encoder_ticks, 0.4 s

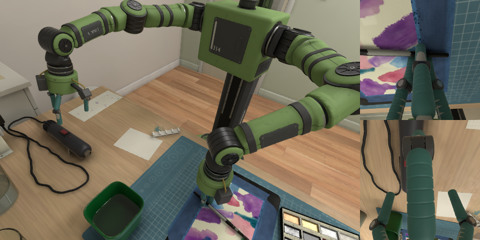R joints 96 14 -114 31 -70 74 -123, 681 -212 115, 16 0 -99, -66 -74 -11, 102. L joints 99 43 -124 84 -79 64 -112, 526 272 18, 0 0 -100, 51 -86 0, 13. Torso joints 644. Camera 801 376 544, -58 -49 -65, -69 71 8
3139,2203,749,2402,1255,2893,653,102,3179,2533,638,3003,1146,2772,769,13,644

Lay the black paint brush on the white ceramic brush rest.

3141,2206,749,2408,1254,2892,655,102,3205,2544,644,3020,1151,2797,772,0,644
